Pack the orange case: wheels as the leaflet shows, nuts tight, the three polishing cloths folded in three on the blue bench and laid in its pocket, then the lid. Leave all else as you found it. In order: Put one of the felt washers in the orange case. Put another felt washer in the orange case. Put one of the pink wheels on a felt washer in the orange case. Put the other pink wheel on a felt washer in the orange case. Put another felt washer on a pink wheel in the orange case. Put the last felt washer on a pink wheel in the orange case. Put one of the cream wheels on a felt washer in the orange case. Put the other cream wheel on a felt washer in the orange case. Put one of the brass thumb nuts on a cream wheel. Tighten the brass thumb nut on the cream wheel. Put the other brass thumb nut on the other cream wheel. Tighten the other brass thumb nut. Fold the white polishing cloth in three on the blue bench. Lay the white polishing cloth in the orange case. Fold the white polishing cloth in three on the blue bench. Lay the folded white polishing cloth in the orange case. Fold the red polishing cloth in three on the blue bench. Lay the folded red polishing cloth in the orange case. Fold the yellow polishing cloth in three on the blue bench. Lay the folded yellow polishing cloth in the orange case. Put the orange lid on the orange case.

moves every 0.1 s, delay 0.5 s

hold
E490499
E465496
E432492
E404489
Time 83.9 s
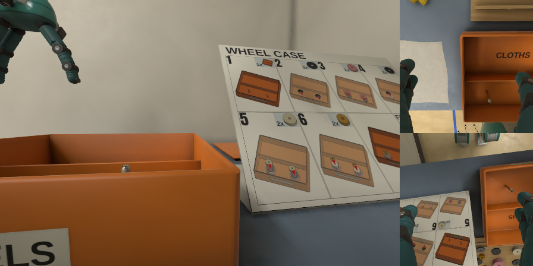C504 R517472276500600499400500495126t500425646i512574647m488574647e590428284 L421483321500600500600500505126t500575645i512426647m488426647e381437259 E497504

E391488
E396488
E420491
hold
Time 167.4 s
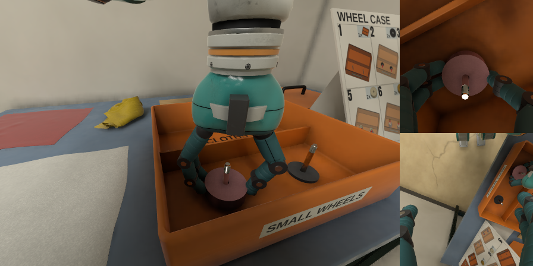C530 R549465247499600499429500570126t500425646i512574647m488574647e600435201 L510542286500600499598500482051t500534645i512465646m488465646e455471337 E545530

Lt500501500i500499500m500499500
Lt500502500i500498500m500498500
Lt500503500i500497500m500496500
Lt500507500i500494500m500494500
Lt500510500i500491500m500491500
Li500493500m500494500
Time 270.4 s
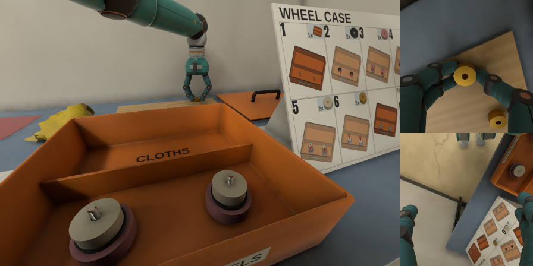C530 R545466244499600499430500572126t500425646i512574647m488574647e595435196 L498544400501600503598500480023t500520645i512480646m488480647e461477333 E545530

hold
L500499500
L500497500
L500494500
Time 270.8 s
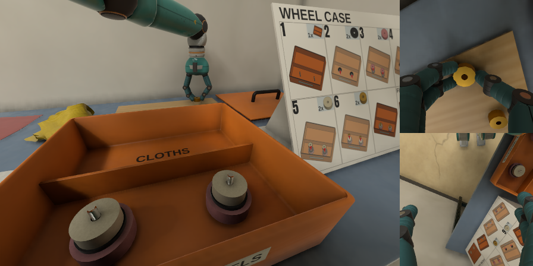C530 R545466244499600499430500572126t500425646i512574647m488574647e595435196 L498544400501600503598500480021t500519645i512481646m488481647e461477333 E545530

L500493500
L500492500
L500491501
L500493501
hold
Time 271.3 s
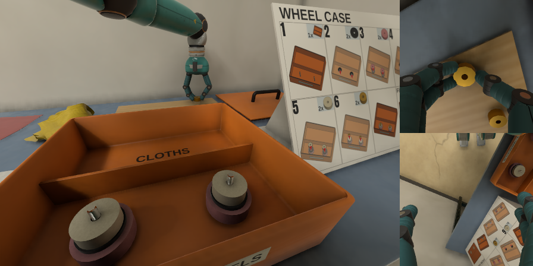C530 R545466244499600499430500572126t500425646i512574647m488574647e595435196 L498543400501600503598500480021t500519645i512481646m488481647e461477333 E545530

hold
L500497499
L500493499
L500489499
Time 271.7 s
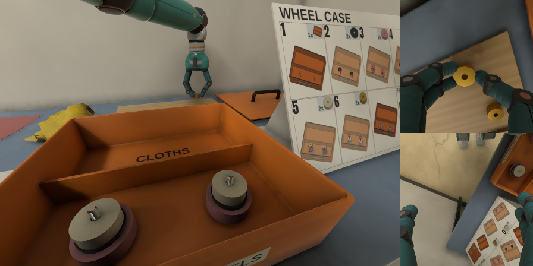C530 R545466244499600499430500572126t500425646i512574647m488574647e595435196 L498539400501600503598500480021t500519645i512481646m488481647e461475333 E545530

L500487498
L500485495
L500485492
L499486487
L498488481
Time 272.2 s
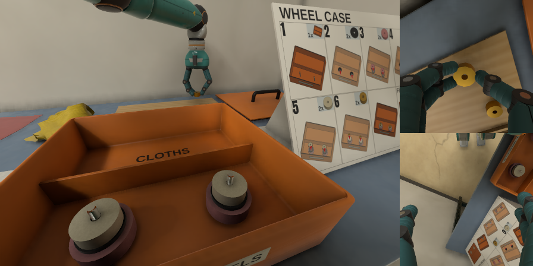C530 R545466244499600499430500572126t500425646i512574647m488574647e595435196 L498538400501600503598500480021t500519645i512481646m488481647e459474334 E545530

L497490475500500500500
L496490470
L496490466
L496489464500500500500
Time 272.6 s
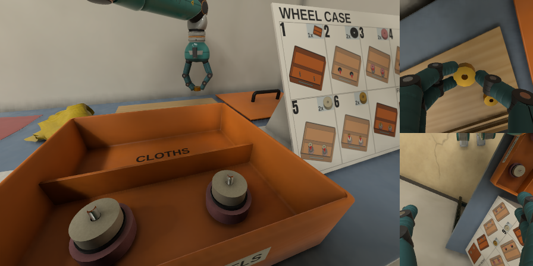C530 R545466244499600499430500572126t500425646i512574647m488574647e595435196 L498531397501600503598500480021t500519645i512481646m488481647e451470335 E545530

L496489463
L496489463
L496489462
L496489462
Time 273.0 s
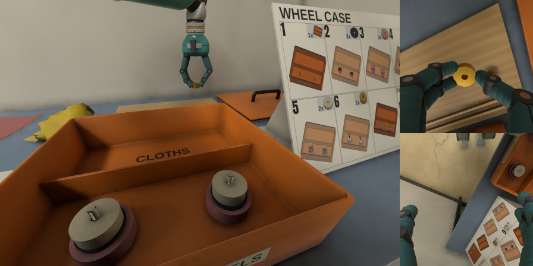C530 R545466244499600499430500572126t500425646i512574647m488574647e595435196 L496527385501600504598500480021t500519645i512481646m488481647e436466335 E545530

L497490463
L499491463
L502494463500500500500
L505496463
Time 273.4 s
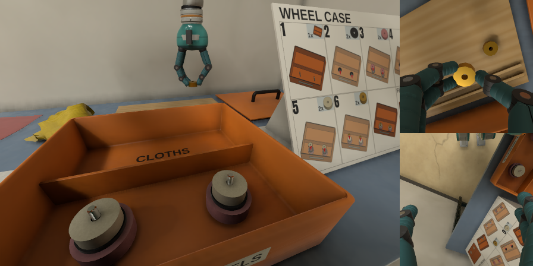C530 R545466244499600499430500572126t500425646i512574647m488574647e595435196 L494522368501600504598500480021t500519645i512481646m488481647e425462334 E545530

L508498462
L509499462
L509500462
L509500462
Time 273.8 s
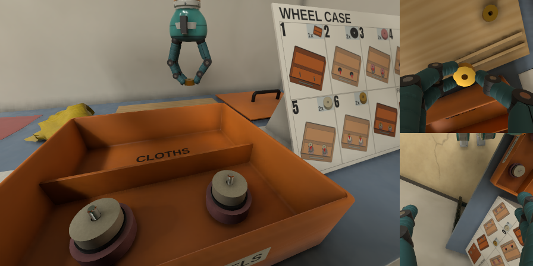C530 R545466244499600499430500572126t500425646i512574647m488574647e595435196 L493518352501600503598500480021t500519645i512481646m488481647e419459332 E545530

L509500462
L509499462
L509499462
L509500462500500499500
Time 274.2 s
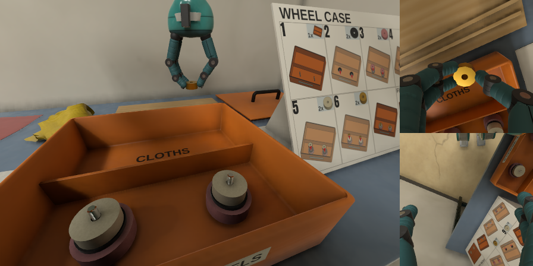C530 R545466244499600499430500572126t500425646i512574647m488574647e595435196 L496518335501600504598500480021t500519645i512481646m488481647e421459332 E545530

L508500462
L508500462e525501503
L509501462
L510501462
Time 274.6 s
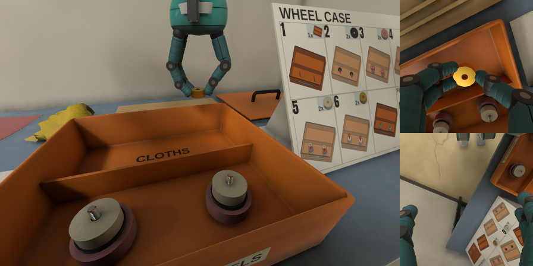C530 R545466244499600499430500572126t500425646i512574647m488574647e595435196 L499517318500600503598500480021t500519645i512481646m488481647e428460334 E545530

L509504465
L508505469
L507507473499501500500
L506509478
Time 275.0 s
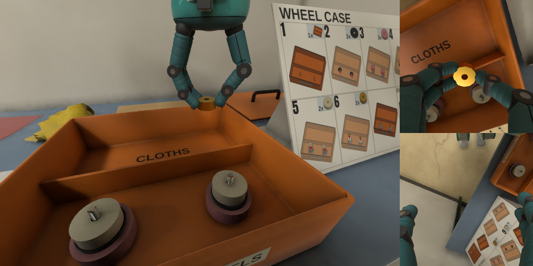C530 R545466244499600499430500572126t500425646i512574647m488574647e595435196 L502517303501600504598500480021t500519645i512481646m488481647e435461335 E545530

L504512486
L503514493
L501515497
L500514499
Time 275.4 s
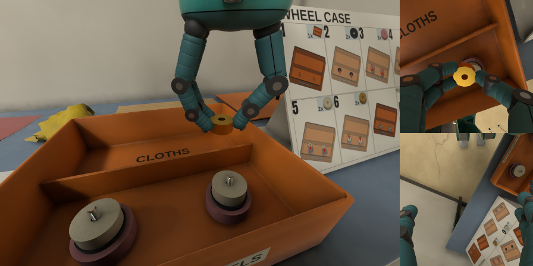C530 R545466244499600499430500572126t500425646i512574647m488574647e595435196 L506519286501600504598500480021t500519645i512481646m488481647e453465335 E545530

L500511500
L500508500
L500504500
Lt500491497i500506498m500509497
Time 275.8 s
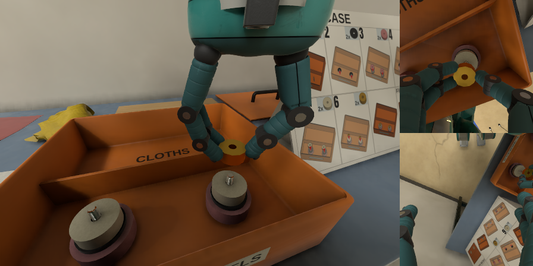C530 R545466244499600499430500572126t500425646i512574647m488574647e595435196 L507524281501600503598500479021t500519645i512481646m488481647e457468334 E545530

L500500500
hold
hold
hold
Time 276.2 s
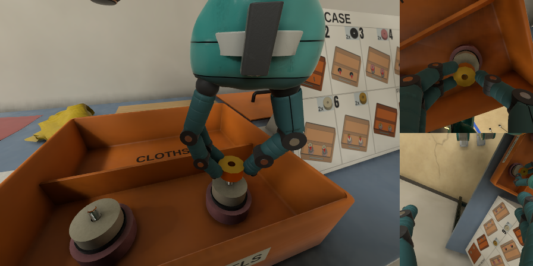C530 R545466244499600499430500572126t500425646i512574647m488574647e595435196 L507529280501600503598500479021t500519645i512481646m488481647e457472334 E545530

L501500501
L501501501
L500502501
L500502500
L500502500
L500502500
L500502500
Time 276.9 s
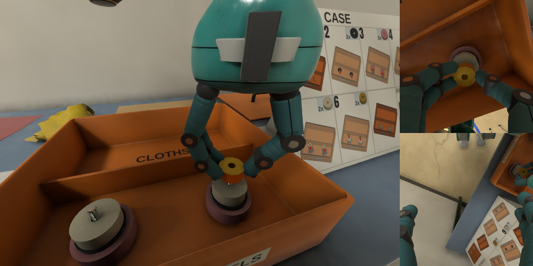C530 R545466244499600499430500572126t500425646i512574647m488574647e595435196 L508530280501600503598500479021t500519645i512481646m488481647e457472334 E545530

L500502500
L500503500
hold
L500502500
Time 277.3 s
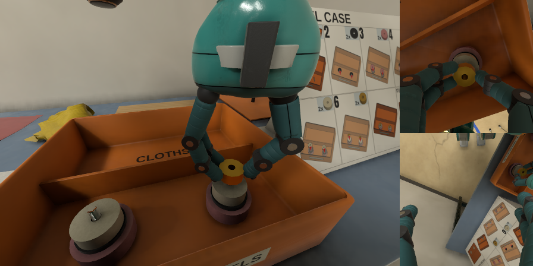C530 R545466244499600499430500572126t500425646i512574647m488574647e595435196 L508531280501600503598500479021t500519645i512481646m488481647e457473334 E545530

L500502500
L500502500
L500502500
L500502500
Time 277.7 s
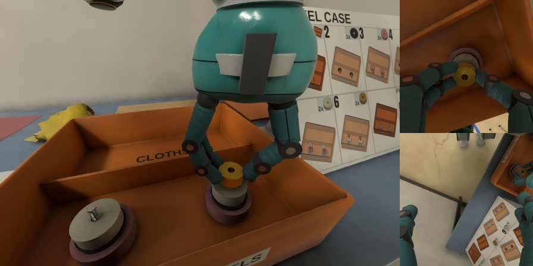C530 R545466244499600499430500572126t500425646i512574647m488574647e595435196 L508532280501600503598500479021t500519645i512481646m488481647e457473334 E545530

L500500500
hold
hold
hold
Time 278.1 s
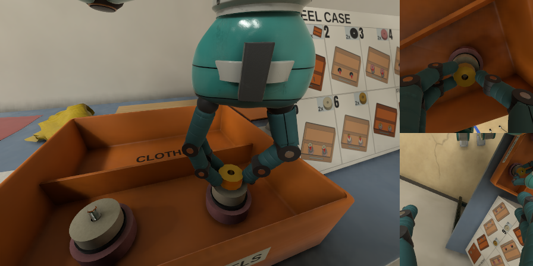C530 R545466244499600499430500572126t500425646i512574647m488574647e595435196 L508533280501600503598500479021t500520645i512482646m488481646e457474334 E545530

hold
hold
Lm500507498
Lt500492497i500505498m500506498
hold
Lt500493498i500504499
Lm500505499
Lt500494498
Li500504499
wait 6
L500500500500501500500
L500500500500507500500
L500500500501513500500
L500500500501515501500
L500500500500516501500
L500500500500516501500
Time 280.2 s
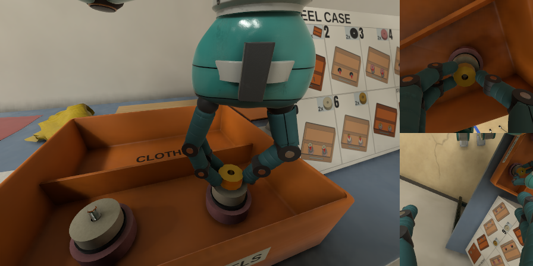C530 R545466244499600499430500572126t500425646i512574647m488574647e595435196 L508533280501600503598500479022t500520645i512481646m488481647e457474334 E545530

L500500501500515500500
L500500501500515500500
L500501500500515501500
L500501501501515501500
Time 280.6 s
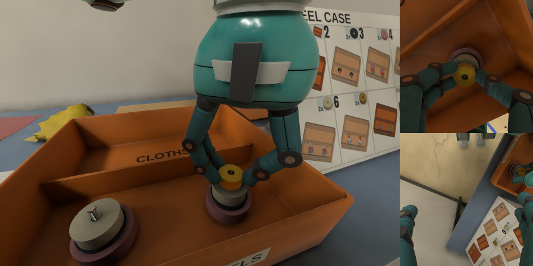C530 R545466244499600499430500572126t500425646i512574647m488574647e595435196 L508533280500600503592501461022t500520645i512481646m488481647e457474334 E545530

L500500501501515501500
L499500500500515500500
L500501501500515500500
L500501501500515501500
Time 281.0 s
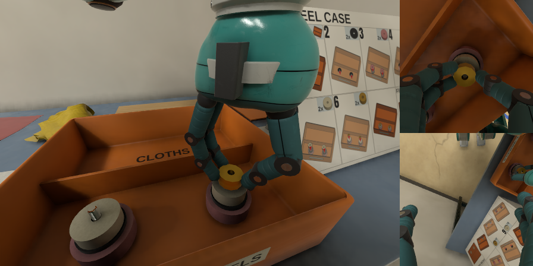C530 R545466244499600499430500572126t500425646i512574647m488574647e595435196 L508533280501600503580501441022t500520645i512481646m488481647e457473334 E545530

L500500500501515501500
L500501500501515501500
L500501501500515501500
L500500501500515501500
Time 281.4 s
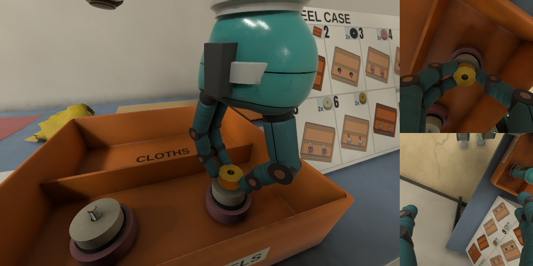C530 R545466244499600499430500572126t500425646i512574647m488574647e595435196 L508533280501600503562502422022t500520645i512481646m488481647e457473334 E545530

L499500500500513500500
L500501500500507500500
hold
hold
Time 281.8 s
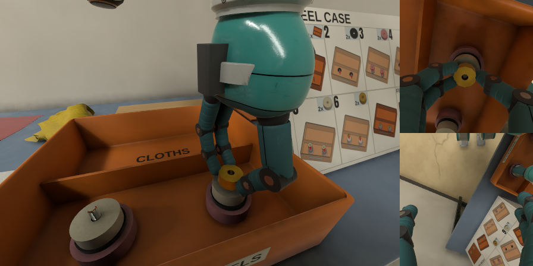C530 R545466244499600499430500572126t500425646i512574647m488574647e595435196 L508533280501600503543503410022t500520645i512481646m488481647e457473334 E545530

L500500500500505500500
L499500500500520501500
L499501500501534502500
L499501500501539502500
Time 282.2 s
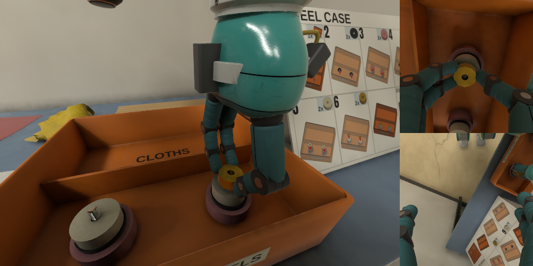C530 R545466244499600499430500572126t500425646i512574647m488574647e595435196 L507533280501600503532503405021t500520645i512481646m488481647e457473334 E545530

L499501501501540502500
L500501501500540502500
L500501501500540502500
L500501501501540501500
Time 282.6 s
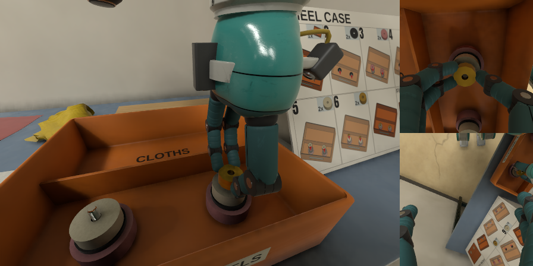C530 R545466244499600499430500572126t500425646i512574647m488574647e595435196 L507533280501600503504503400022t500520645i512481646m488481647e457472334 E545530

L500501501501539501500
L500501502501540502500
L500501502501540502500
L500501502501540502500
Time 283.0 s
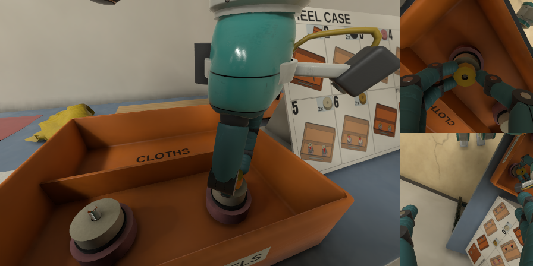C530 R545466244499600499430500572126t500425646i512574647m488574647e595435196 L507533280500600503446502416021t500520645i512481646m488481647e457471334 E545530

L500501501500539501500
L500501501500539501500
L500501501501540502500
L501501501501535502500
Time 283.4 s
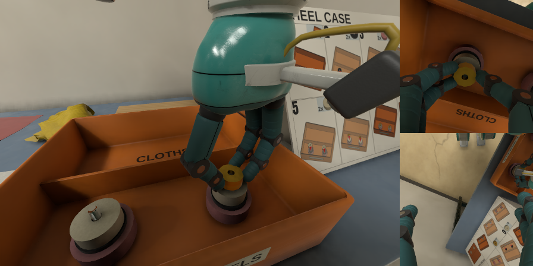C530 R545466244499600499430500572126t500425646i512574647m488574647e595435196 L507533280500600503408502461021t500520645i512482646m488481647e457470334 E545530

L501501501501520501500
hold
hold
L500500500500500500500t500495498i500503499m500504498
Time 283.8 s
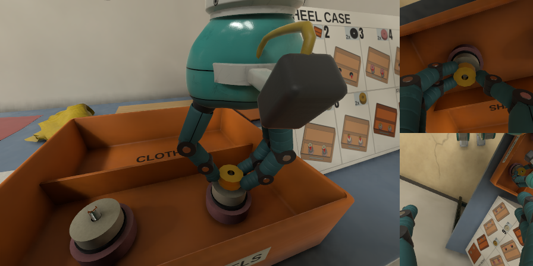C530 R545466244499600499430500572126t500425646i512574647m488574647e595435196 L507533280501600503401501512021t500520645i512481646m488481647e456470334 E545530

Lt500498499i500501499m500502499
Lt500501500i500499500m500499500
Lt500502500i500498500m500498500
Lt500503500i500497500m500497500
